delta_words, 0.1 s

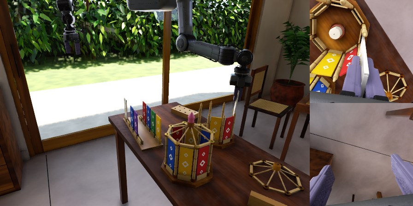R -556 182 1365, 0 100 0, 84 0 -54, 94. L 423 351 933, -1 100 1, 95 1 -30, 8. Base. Camera 600, 0 38 93, 100 -1 0

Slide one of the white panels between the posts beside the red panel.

R right 0 L down 49 near 1 tipright 1 close 8 B500500500
